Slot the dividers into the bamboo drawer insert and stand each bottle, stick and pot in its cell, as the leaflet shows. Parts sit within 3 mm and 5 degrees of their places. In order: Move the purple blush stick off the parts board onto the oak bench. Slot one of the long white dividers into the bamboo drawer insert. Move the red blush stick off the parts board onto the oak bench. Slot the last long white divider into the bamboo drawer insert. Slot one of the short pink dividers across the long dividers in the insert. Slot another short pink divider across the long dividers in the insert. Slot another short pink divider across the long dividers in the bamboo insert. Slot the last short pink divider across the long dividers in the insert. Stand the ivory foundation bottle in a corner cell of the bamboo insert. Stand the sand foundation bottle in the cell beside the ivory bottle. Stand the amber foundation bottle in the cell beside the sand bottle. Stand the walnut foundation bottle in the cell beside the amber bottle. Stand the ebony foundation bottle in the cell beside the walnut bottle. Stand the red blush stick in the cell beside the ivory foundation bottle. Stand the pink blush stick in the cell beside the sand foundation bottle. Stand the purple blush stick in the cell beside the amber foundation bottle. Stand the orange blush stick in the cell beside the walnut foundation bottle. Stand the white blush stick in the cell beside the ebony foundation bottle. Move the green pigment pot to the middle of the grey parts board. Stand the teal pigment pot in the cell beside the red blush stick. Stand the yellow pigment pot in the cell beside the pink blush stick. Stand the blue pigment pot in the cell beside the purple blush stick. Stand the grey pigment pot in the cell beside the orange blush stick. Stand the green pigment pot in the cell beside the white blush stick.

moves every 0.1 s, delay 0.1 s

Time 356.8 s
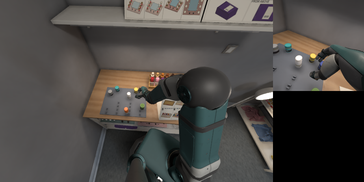C558 R500670345460592506514500599046t515516625i524578626m507577625e534544279 E535558

R457500464500486499500
R457500463500486499500
R460506465499487500500
R465518470499489500500
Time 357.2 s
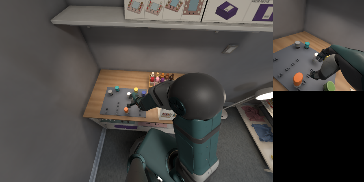C558 R483671329462592498493500600046t515516625i524578626m507577625e527542273 E535558

R474524479500492500500
R487523490500496500500
R496516497
R499509499
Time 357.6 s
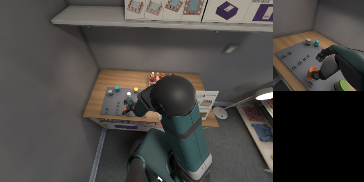C558 R475680322462592494484500599046t515516625i524578626m507577625e519548276 E535558

hold
hold
hold
R500507499
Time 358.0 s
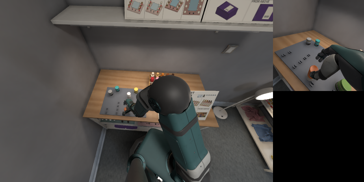C558 R475681322462592494484500599046t515516625i524578626m507577625e517549278 E535558

R499514499
R499518500
R500519500500500500500
R500517500
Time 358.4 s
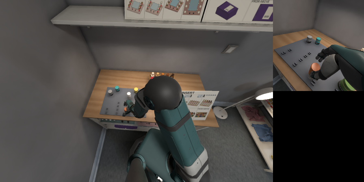C558 R474687322462592494484500599046t515516625i524578626m507577625e515553281 E535558

R500514500
hold
R501502500
hold
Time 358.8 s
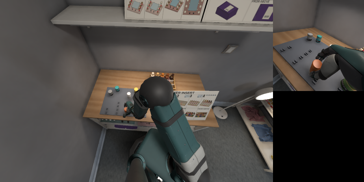C558 R474692322462592494484500599046t515516625i524578626m507577625e512558284 E535558

hold
Rt501506500i500494500m500495500
hold
Ri500494500m500495500
Rt500505500i500494500m500495500
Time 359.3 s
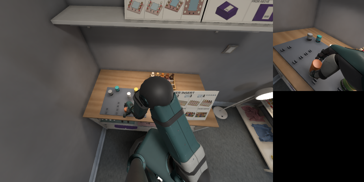C558 R474692322462592494484500599038t515520625i524573626m507573625e512558285 E535558

Rt500504500i500494500m500495500
Rt500500499i500493500m499500500
Rt500504499i500497499m499499499
Rt501510498i499497499m500497499
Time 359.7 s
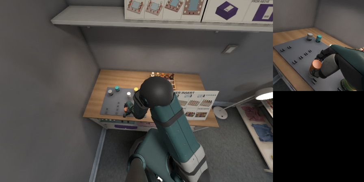C558 R474692322462592494484500599032t515521625i524568626m507570626e512558285 E535558

Rt501514497i499496498m500495498
Rt501510498m500496499
R500498500t501510498
R500488500i499494499
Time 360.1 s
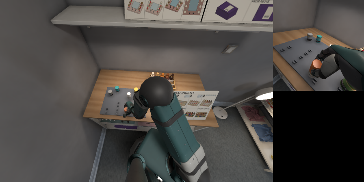C558 R474692322462592494484500599030t515524624i524568626m506569625e512558285 E535558

R501475500m500495499
R505461503500501500500
R511454507500503500500t501511498
R522460516500507500500t501513497i499493498m500494498
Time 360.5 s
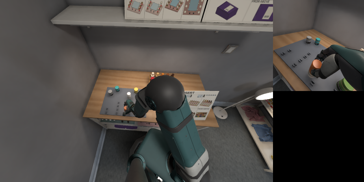C558 R475682322462592494484500599030t515523624i524568626m506569625e517550278 E535558

R532471525500510500500i499492498
R539484531500512500500
R543493533500513500500i499493498
R545497534500513500500
